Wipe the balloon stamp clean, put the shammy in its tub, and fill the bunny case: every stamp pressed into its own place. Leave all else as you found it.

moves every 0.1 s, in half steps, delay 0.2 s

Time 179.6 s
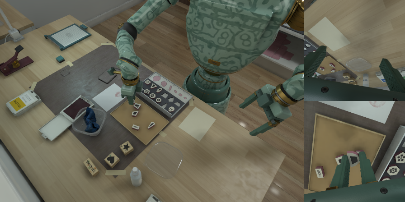C553 R485677383499600500524501597019e474638453 L585647342459591498504500400100e679605353

R625500513502536498500e519502463
R625500513502536498500e524500456
R619508512500534498500e529504455
R609518512500530498500e536512460
R580528510500522498500e537522474
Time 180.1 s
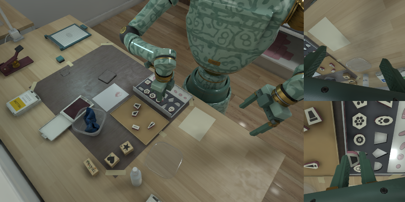C553 R517676387499600500554500584019e478638445 L585647342459591498504500400100e679605353

R540534504500512498500e528526496
R513528501e518522507
R502512502e508510507
Re502502502
hold
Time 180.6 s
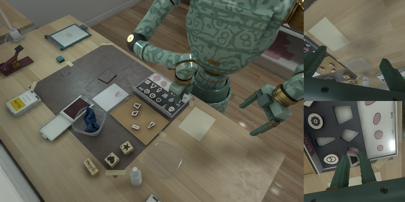C553 R534683389500600500567500574019e486643440 L585647342459591498504500400100e679605353

hold
R500510500500498500500
R500520498500496500500
R500522500
R500518500
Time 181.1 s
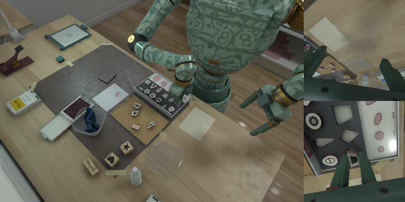C553 R534685388500600500567500575019e487644441 L585647342459591498504500400100e679605353

R500518500
R500520500
hold
hold
R500508502
